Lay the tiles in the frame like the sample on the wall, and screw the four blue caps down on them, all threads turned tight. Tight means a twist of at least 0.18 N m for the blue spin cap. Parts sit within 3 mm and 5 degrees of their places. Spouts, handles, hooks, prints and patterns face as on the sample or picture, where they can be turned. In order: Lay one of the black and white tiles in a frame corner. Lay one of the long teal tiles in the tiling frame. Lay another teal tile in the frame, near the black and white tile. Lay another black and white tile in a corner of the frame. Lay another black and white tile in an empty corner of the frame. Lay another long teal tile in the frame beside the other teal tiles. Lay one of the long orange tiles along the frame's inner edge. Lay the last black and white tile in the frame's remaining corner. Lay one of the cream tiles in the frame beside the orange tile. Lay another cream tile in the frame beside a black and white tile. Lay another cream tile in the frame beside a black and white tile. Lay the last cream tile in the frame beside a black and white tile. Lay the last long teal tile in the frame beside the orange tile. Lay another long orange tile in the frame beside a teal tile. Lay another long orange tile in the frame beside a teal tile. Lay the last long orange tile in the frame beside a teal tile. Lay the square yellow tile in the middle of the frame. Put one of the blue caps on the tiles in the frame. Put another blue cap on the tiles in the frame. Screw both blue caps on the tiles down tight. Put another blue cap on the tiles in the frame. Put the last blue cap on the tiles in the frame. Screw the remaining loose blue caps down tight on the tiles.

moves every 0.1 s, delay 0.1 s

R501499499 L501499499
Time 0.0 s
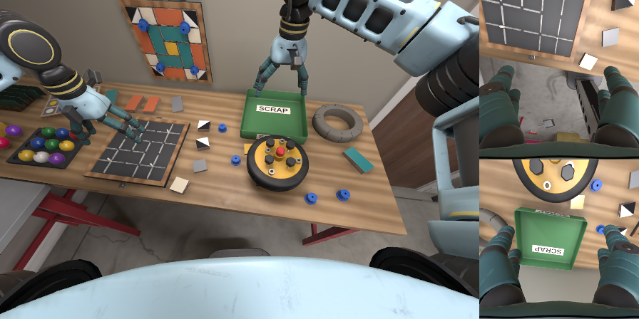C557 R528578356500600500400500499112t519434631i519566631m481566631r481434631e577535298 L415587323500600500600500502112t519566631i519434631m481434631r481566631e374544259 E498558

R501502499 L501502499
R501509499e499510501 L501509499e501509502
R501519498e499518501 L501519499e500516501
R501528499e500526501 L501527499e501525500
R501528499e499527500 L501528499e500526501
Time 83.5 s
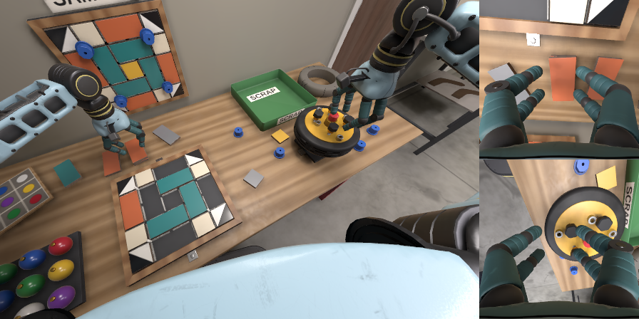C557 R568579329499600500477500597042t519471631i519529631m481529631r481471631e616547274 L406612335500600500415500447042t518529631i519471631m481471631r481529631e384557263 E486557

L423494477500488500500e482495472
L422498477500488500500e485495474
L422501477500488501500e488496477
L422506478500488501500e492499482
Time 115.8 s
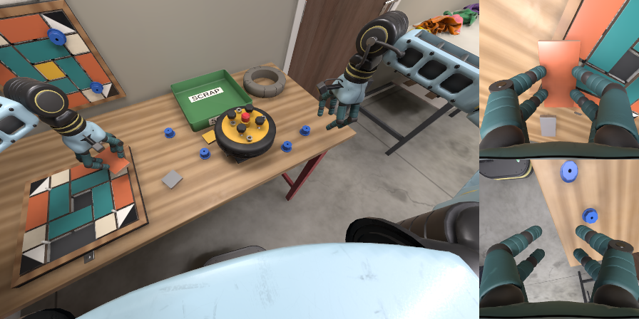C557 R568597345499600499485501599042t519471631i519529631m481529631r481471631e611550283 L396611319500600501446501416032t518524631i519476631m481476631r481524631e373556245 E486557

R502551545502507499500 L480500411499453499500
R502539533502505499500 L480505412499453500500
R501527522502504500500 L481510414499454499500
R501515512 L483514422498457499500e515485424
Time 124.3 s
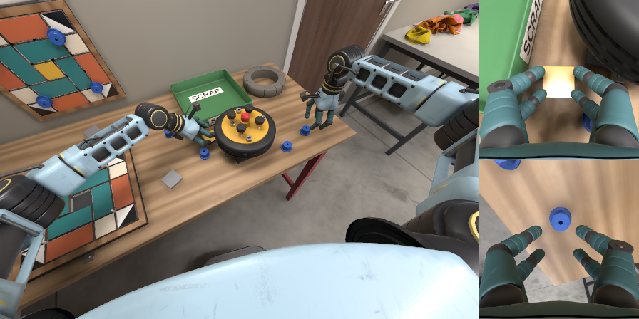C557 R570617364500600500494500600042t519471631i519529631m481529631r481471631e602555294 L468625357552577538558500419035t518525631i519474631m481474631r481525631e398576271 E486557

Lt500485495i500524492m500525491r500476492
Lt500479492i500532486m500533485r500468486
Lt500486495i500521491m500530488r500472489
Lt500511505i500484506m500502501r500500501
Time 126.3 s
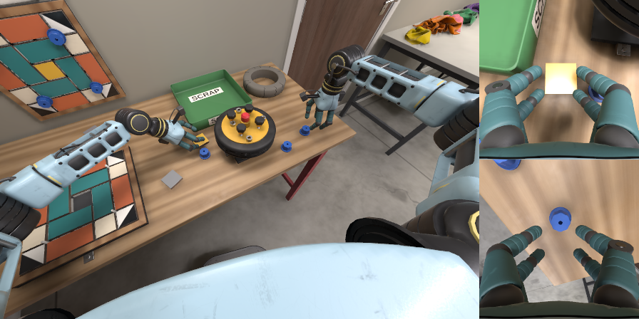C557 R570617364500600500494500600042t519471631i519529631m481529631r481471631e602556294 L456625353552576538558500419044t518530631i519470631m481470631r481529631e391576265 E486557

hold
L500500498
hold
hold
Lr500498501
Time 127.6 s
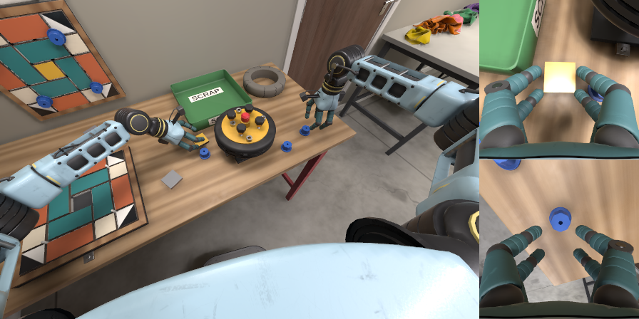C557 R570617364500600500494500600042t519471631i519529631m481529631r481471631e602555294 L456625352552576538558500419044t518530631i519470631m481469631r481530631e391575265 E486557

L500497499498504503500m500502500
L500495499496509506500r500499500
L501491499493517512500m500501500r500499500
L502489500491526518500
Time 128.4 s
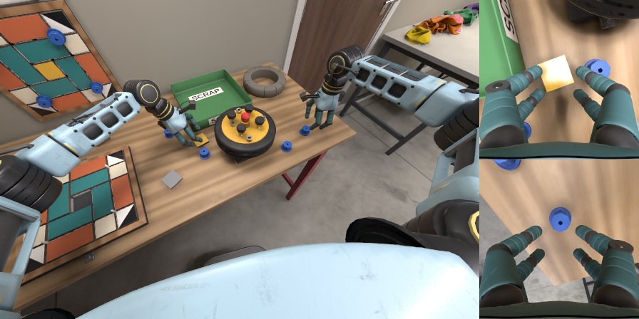C557 R570617364500600500494500600042t519471631i519529631m481529631r481471631e602555294 L457621352537593508519501402043t518529631i519471631m481471631r481529631e401568276 E486557

L507488494501548525500e540475525
L507490495503548522500
L505493499505548517500
L502495504505547513500
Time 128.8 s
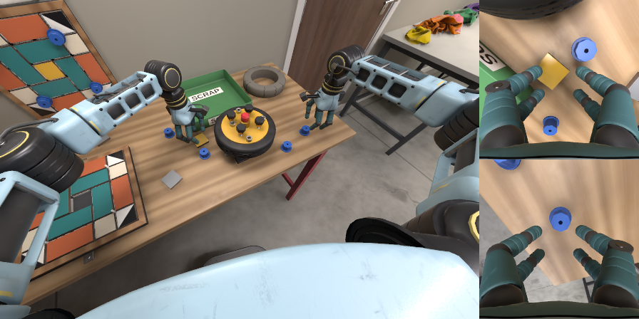C557 R569617363500600500494500600042t519471631i519529631m481529631r481471631e602555294 L458618351512599497468501405043t518529631i519471631m481471631r481529631e414560284 E486557

L500498506505544509500
L498499507504540506500
L498499505503531503500
L498499503501522501500
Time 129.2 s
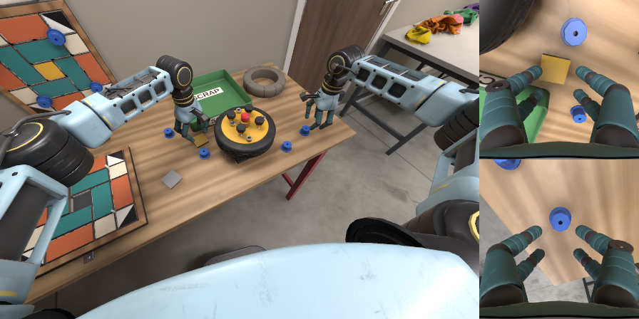C557 R569617363500600500494500600042t519471631i519529631m481529631r481471631e602555294 L458617353501600499428500430043t518529631i519471631m481471631r481529631e419558286 E486557

hold
L499500499500506500500
hold
hold
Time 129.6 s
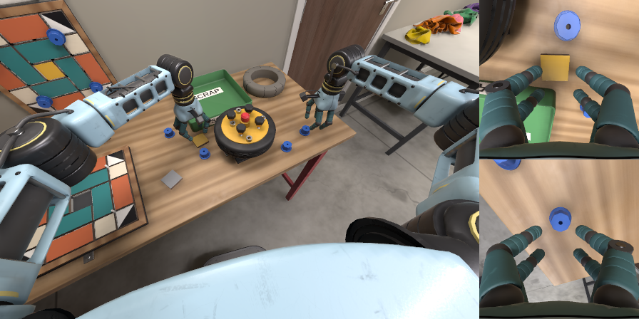C557 R569617363500600500494500600042t519471631i519529631m481529631r481471631e602555294 L458617354500600499419500442043t518529631i519471631m481471631r481529631e420558287 E486557

hold
L501501499501500500500
L502503500
L503506501
L503508501
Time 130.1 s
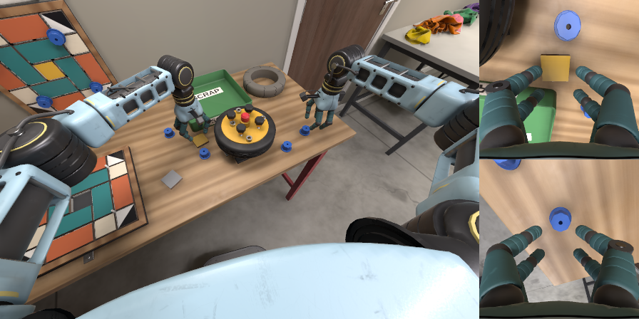C557 R569617363500600500494500600042t519471631i519529631m481529631r481471631e602555294 L458618354500600500418500442043t518529631i519471631m481471631r481529631e420558287 E486557

L503511500500501500500
L502514500
L501517499
L500518499
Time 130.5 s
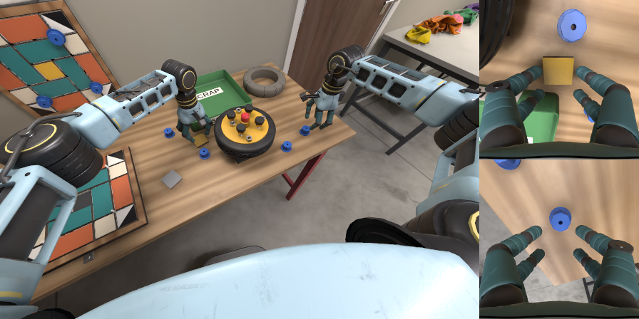C557 R569617363500600500494500600042t519471631i519529631m481529631r481471631e602555294 L459621355500600500418500443043t518529631i519471631m481471631r481529631e423560287 E486557

L499517498
L499514499t500494500i500505500m500505500r500495500
L500509498
L500505498t500494500i500505500m500505500r500495500
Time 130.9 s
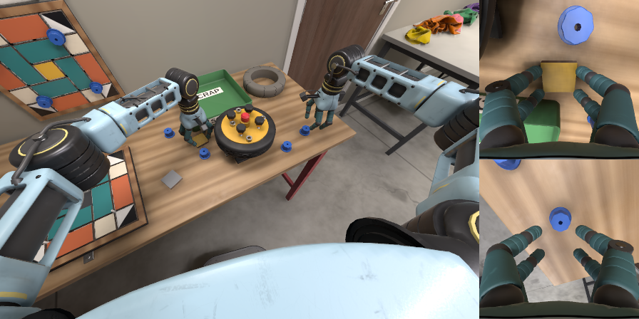C557 R569617363500600500494500600042t519471631i519529631m481529631r481471631e602555294 L459627355500600500418500443041t518528631i519471631m481471631r481529631e424562287 E486557

L500502498t500497499i500504499m500504499r500496499
Lt500490497i500515496m500515496r500485496
Lt500484495i500523492m500523492r500476492
Lt500484495i500524492m500523492r500477492
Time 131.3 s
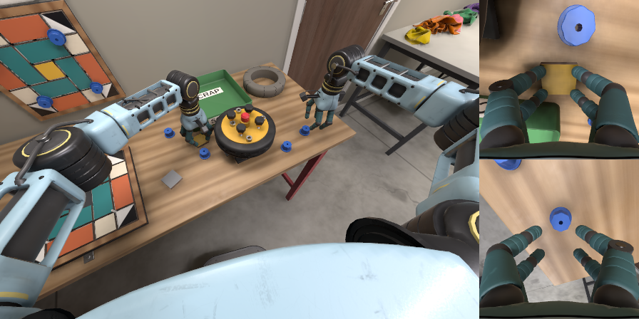C557 R569617364500600500494500600042t519471631i519529631m481529631r481471631e602556294 L460628355500600500418500443032t518524631i519476631m481476631r481524631e424563287 E486557

Li500523492r500478492
Lt500485495i500522492m500522492
Li500521493m500521493r500479493
L499496499r500480493
L499488499e499491501
Re498496503 L499472499
L499455498t500486495m500520493
L499438497500501500500
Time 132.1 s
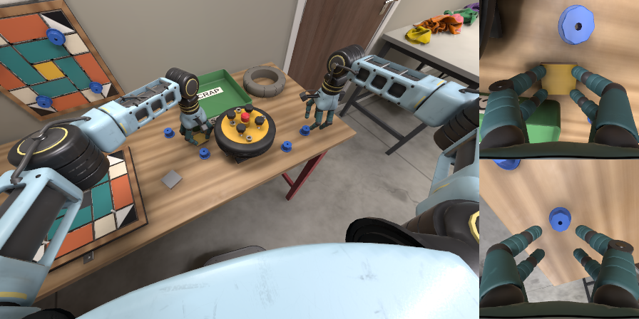C557 R569617363500600500494500600042t519471631i519529631m481529631r481471631e602555294 L460625355500600500418500443032t518523631i519476631m481476631r481524631e424561287 E486557

L495430494
L480441483500502500500m500521493
L461461470500502500500t500485496m500522493r500479493
L445484458500503500500e433495470
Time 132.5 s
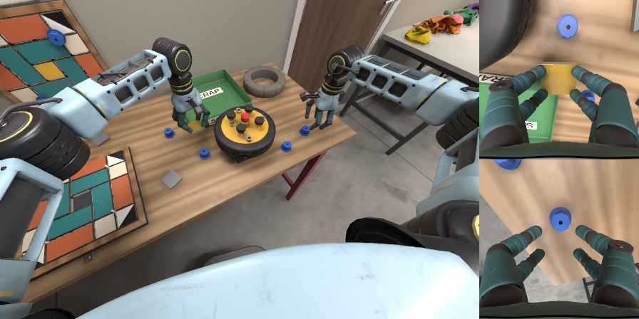C557 R569618363500600500494500600042t519471631i519529631m481529631r481471631e602554294 L458606354500600500417500444032t518523631i519475631m481476631r481524631e419552287 E486557

L436500452
L432509448499503500500
L432513447499503500500t500486495i500521493m500520493r500481493
L432514447499503500500t500487496i500519494m500519494r500482494
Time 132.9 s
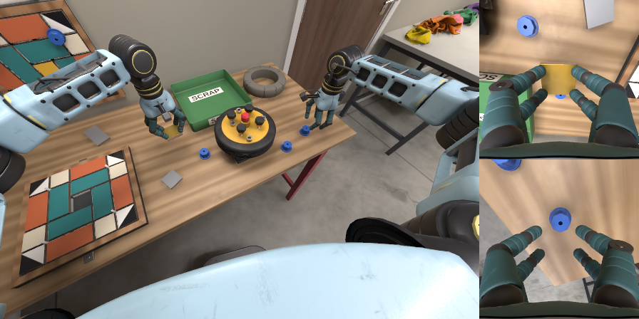C557 R569617363500600500494500600042t519471631i519529631m481529631r481471631e603554294 L440603341500600501416501446032t518523631i519475631m481475631r481523631e397552276 E486557

L432514447499503500500t500488496m500518494r500483494e451504441
L431512446i500518494e457502437
L431510446499503500500e463498435
L431509446499503500500r500484495
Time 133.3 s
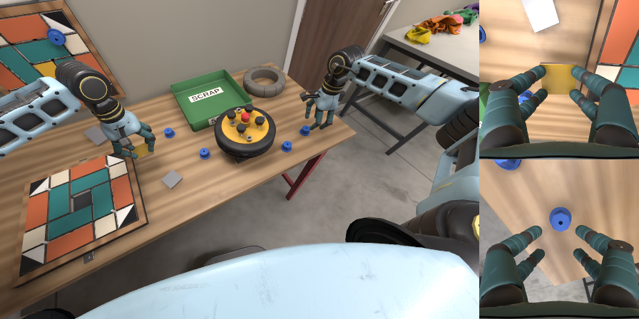C557 R570617364500600500494500600042t519471631i519529631m481529631r481471631e602554294 L419607326500600501414501449032t518523631i519475631m481475631r481523631e380553258 E486557

L431509446499503500500
L431511447499503500500
L433514448
L439517453499502501500
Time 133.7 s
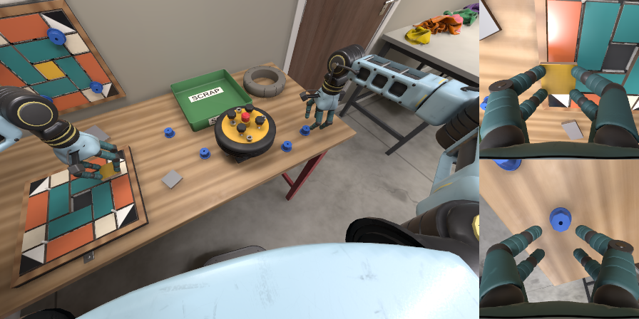C557 R570617364500600500494500600042t519471631i519529631m481529631r481471631e603554294 L397610310501600501413501451032t518523631i519475631m481475631r481523631e371553237 E486557

L448518459499502501500
L461515469499502501500
L473511478
L485506487
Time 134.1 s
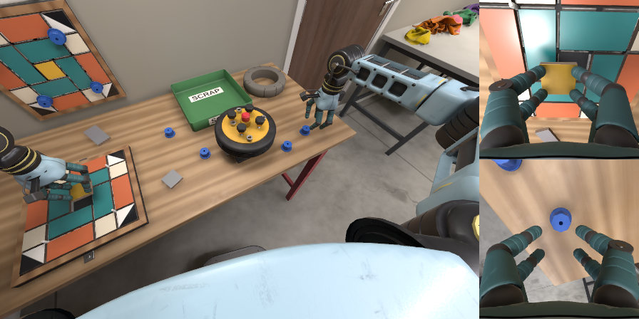C556 R570617364500600500494500600042t519471631i519529631m481529631r481471631e603554295 L380615298501600501411501453032t518523631i519475631m481475631r481523631e369552222 E486557

hold
hold
hold
hold
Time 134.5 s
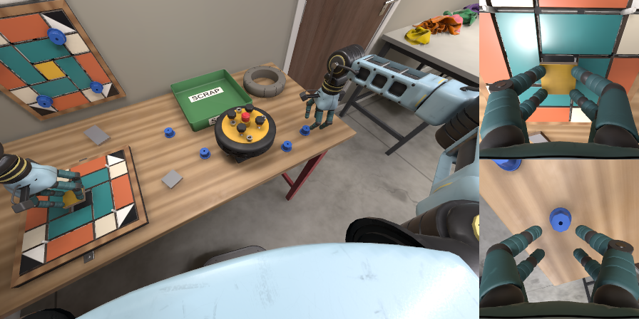C557 R570617364500600500494500600042t519471631i519529631m481529631r481471631e603554295 L376617294500600500411500454032t518523631i519475631m481475631r481523631e369552218 E486557

hold
hold
L501499500
hold
L501499500
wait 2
L501504499
L500508499500501500500
L500514499
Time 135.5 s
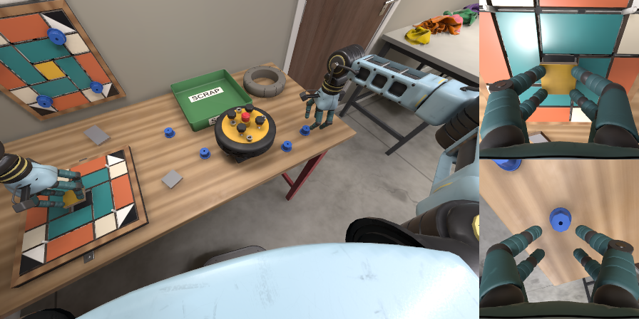C557 R570617364500600500494500600042t519471631i519529631m481529631r481471631e603554295 L376617295500600500411500454032t518523631i519475631m481475631r481523631e369552219 E486557

L500516499
L500516499
L500514499
L500510498
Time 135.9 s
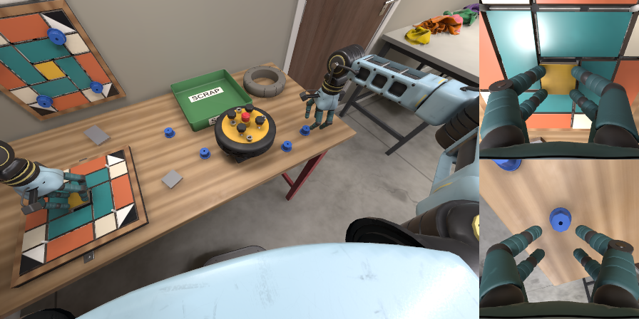C557 R570617364500600500494500600042t519471631i519529631m481529631r481471631e603554295 L376622295500600500411500455032t518523631i519475631m481475631r481523631e369553220 E486557

L500506499
L501503499
hold
hold
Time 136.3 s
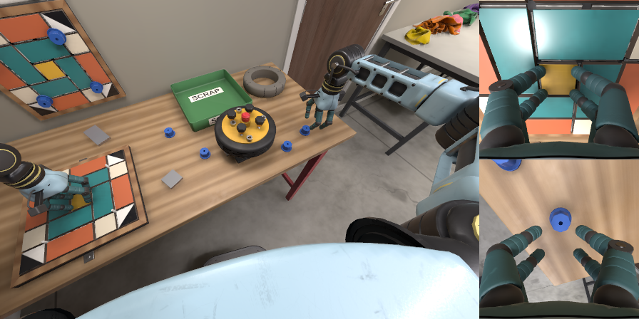C557 R570617364500600500494500600042t519471631i519529631m481529631r481471631e603554295 L376624295500600500411500455032t518523631i519475631m481475631r481523631e369554220 E486557

R501507500
R502515501 L500499499t500492497i500513496m500513496r500488496
R502522502 Lt500500499i500503499m500503499r500498499
R502525501 L500497499t500505500i500497500m500496500r500505500
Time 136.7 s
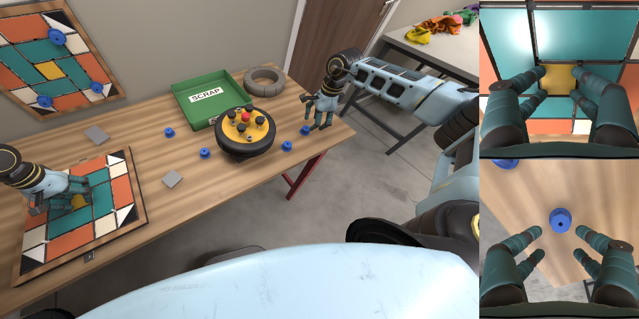C556 R570620364500600500494500600042t519471631i519529631m481529631r481471631e602555295 L376624295500600500411500455032t518523631i519475631m481475631r481523631e369554220 E486557

R502522500 L501494499t500506500i500495500m500495500r500506500
R501517499t500505500i500495500m500494500r500505500 L501487499m500494500r500506500
R501511499500500500500t500511500i500488500m500488500r500511500 L503474500500502500500m500497500r500503500
Rt500511500m500488500 L507463503500504500500i500499500
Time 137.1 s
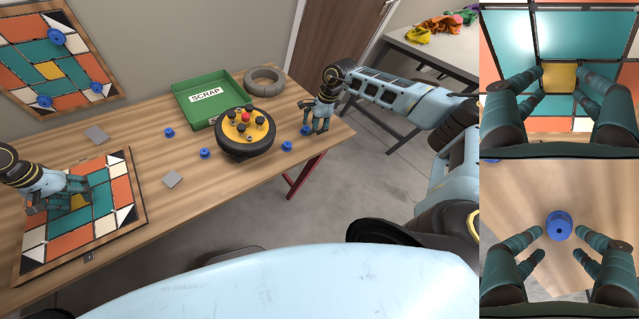C557 R570627364500600500494500600039t519473631i519527631m481527631r481472631e601557295 L376622295500600500411500455041t518529631i519472631m481471631r481529631e369553219 E486557

Ri500493500m500496500 L524460511500509500500
R500501499t500507498i500488496m500489496r500510497 L544465520500514500500
Rt500518492i500470486m500474487r500525488 L560473528500519500500e501498541
Rt500528485i500457473m500462475r500537476 L569480533500523500500e504497551
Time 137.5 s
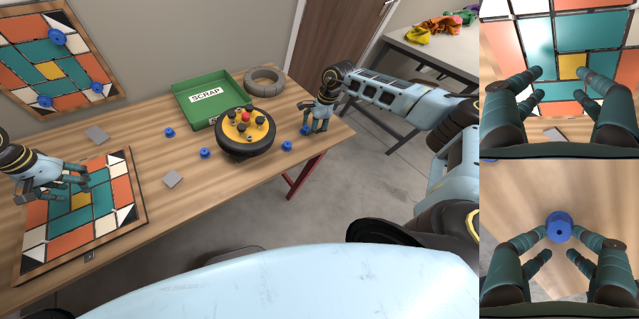C556 R570627365500600500494500600027t519479631i519522631m481516630r481484630e601558296 L384611299500600500407500464042t518529631i519471631m481471631r481529631e369552222 E486557

Ri500458473m500469478r500531479 L572484534500525500500e508497556
Rt500530485i500455471m500474482r500526482 L574486534500525500500
L574486534500525499500
L574486534500525499500
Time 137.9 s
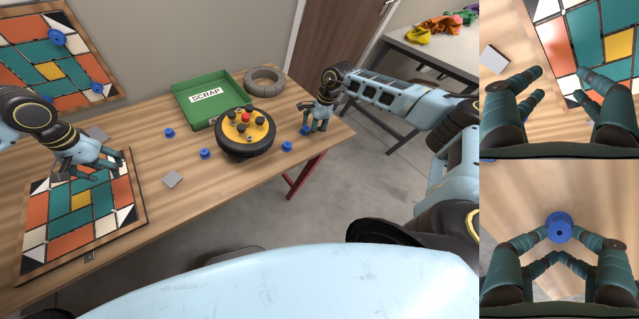C557 R570628365500600500494500600024t519481630i519521631m481504625r481494625e601558296 L406606309499600500401499490042t518529631i519471631m481471631r481529631e371552238 E486557

L574486534501526499500
L574486534501526499500
L574486534501526499500
L574486534501526499500e547493558
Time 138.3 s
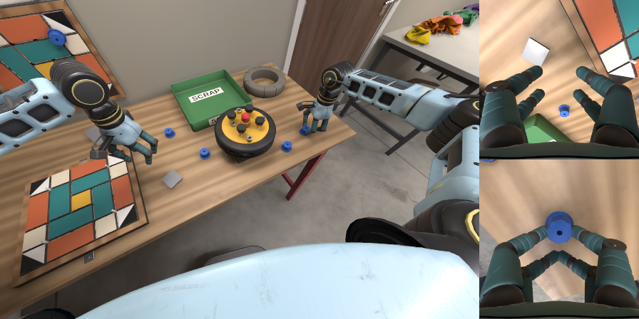C557 R570628364500600500494500600024t519481630i519521631m481504625r481494625e601558295 L430602320500600500402500517042t518529631i519471631m481471631r481529631e380552258 E486557

L574486534501526500500e553492554
L572490533501525500500e557493549
L562508528501525499500e552502539
L548528522501525499500e543511528
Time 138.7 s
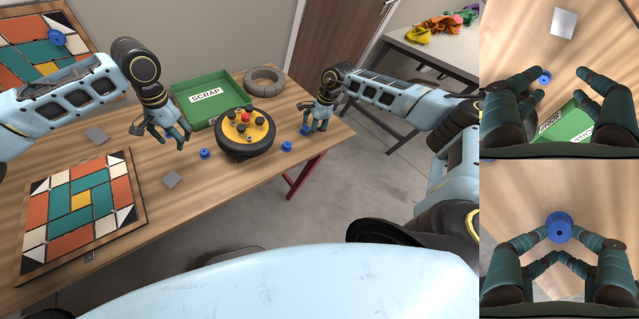C557 R570628364500600500494500600024t519481630i519521631m481504625r481494625e601558295 L453598330499600499410500544042t518529631i519471631m481471631r481529631e396550276 E486557

L529545514501524499500e527520515
L514551507501521499500e515523507
L504545502501516499500e506519502
L500533499501511499500
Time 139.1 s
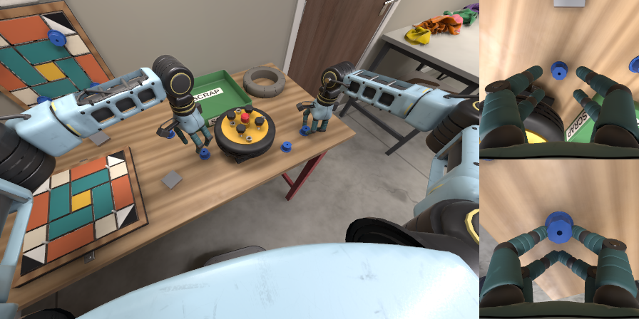C557 R570628364500600500494500600024t519481630i519521631m481504625r481494625e601558295 L463611335500600499424501565042t518529631i519471631m481471631r481529631e407555282 E486557

L498520499501507500500
hold
hold
hold
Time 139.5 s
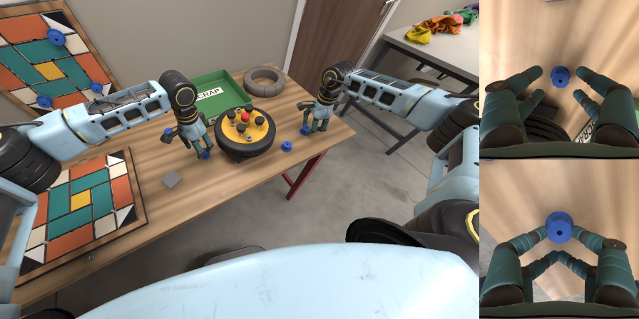C557 R570628364500600500494500600024t519481630i519521631m481504625r481494625e601558295 L463617335500600500430500571042t518529631i519471631m481471631r481529631e407557282 E486557

hold
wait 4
L498499498
hold
hold
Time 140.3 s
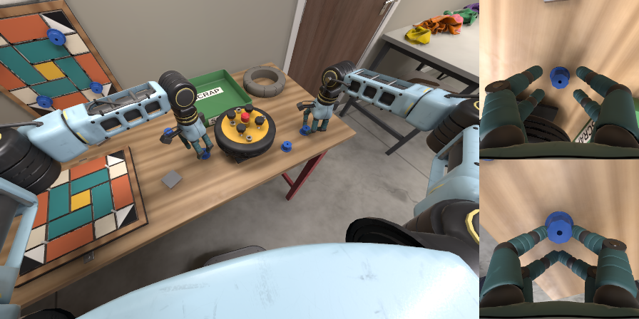C557 R570628364500600500494500600024t519481630i519521631m481504625r481494625e601558295 L463617335500600500430500571042t518529631i519471631m481471631r481529631e407558282 E486557

L499500499
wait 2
L499507499
Rt500528486i500455470 L499514499
L499522499
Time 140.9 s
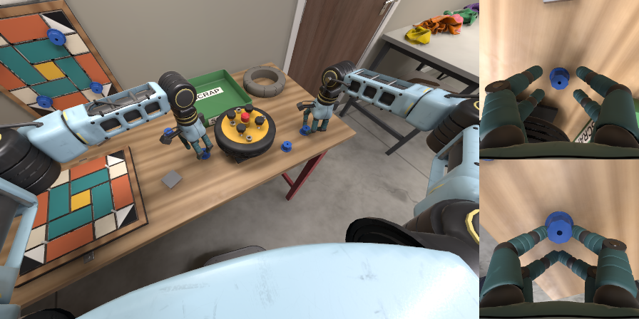C557 R570628364500600500494500600024t519481630i519521631m481504625r481494625e601558295 L462619335500600500430500571042t518529631i519471631m481471631r481529631e407558282 E486557

L499525499
L499522499
L500517499t500495500i500506500m500506500r500495500
L500511499t500489500i500512500m500512500r500489500
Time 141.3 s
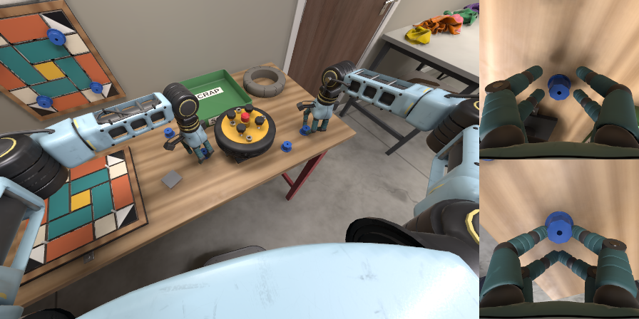C557 R570628364500600500494500600024t519481630i519521631m481504625r481494625e601558295 L462626335500600500430500571042t518529631i519471631m481471631r481529631e407561282 E486557

L499506499t500489500i500512500r500489500
Lt500495500i500504500m500504500r500495500
Lt500495498i500511496m500511496r500489496
Lt500486494i500524489m500527488r500474489
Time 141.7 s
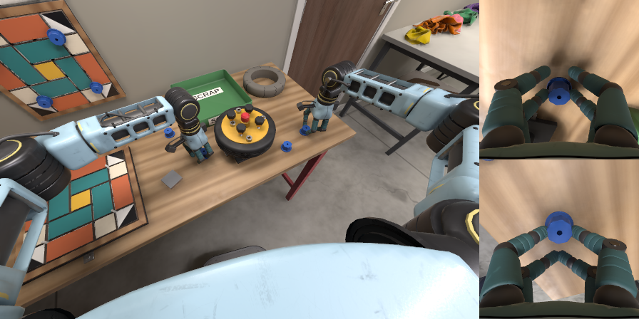C557 R570628364500600500494500600024t519481630i519521631m481504625r481494625e601558295 L462628335500600500430500571022t518519631i519481631m481478631r481522631e408562282 E486557

Lt500476488i500537477m500540476r500461477
L500500499t500478488i500532478m500542473r500459474
Lt500488493i500518487m500538476r500462477
Lt500494497i500509494m500531484r500469484
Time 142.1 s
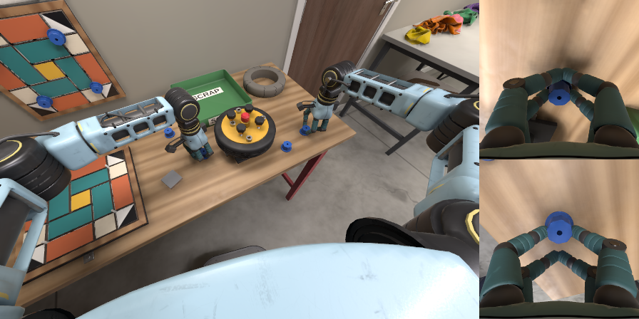C557 R570628364500600500494500600024t519481630i519521631m481504625r481494625e601558295 L462628335500600500430500571000t518508626i519499623m481481630r481520630e408563282 E486557

Lt500501500i500500499m500522490r500478490
Lt500507503i500491504m500513496r500487496
Lt500513504i500482506m500503499r500497499
R500499499 L499499499t500512504m500502500r500498500
R500494499 L499495499t500497499i500503498m500519493r500481493
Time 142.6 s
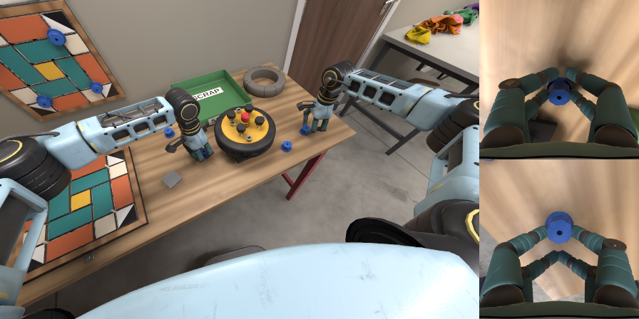C557 R570628364500600500494500600024t519481630i519521631m481504625r481494625e601558295 L462628335500600500430500571013t518517629i519489627m481479631r481521630e408563282 E486557

R500487499 L499488499t500481491i500526485m500535481r500466482
R499472499 L499474499t500474486i500535476m500542472r500458473
R499458499500501500500 L499461498t500481490i500526482m500541473r500459474
R499442498500503500500 L499446498t500490494i500515490m500538476r500462477
